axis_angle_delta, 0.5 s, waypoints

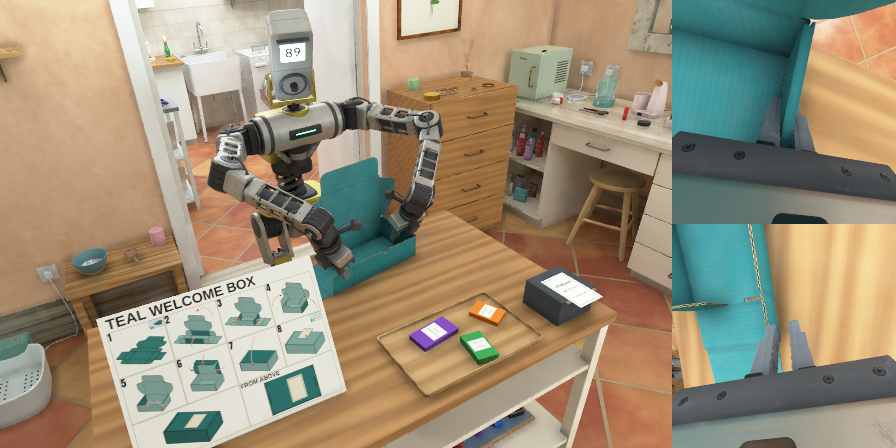R 542 -145 85, -15 36 -92, 98 14 -10, 14. L 410 133 30, -49 -4 -87, -7 100 0, 9. Base. Camera 1406 -639 800, -76 43 -49, 52 85 -6

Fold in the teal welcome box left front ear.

right position: -3.3 0.3 -4.6; rotation: -0.43 -0.90 0.03 4.8
left position: -0.2 0.2 -0.7; rotation: 0.00 1.00 0.05 2.4; gripper: 0.6
base: 0.0 0.0 0.0
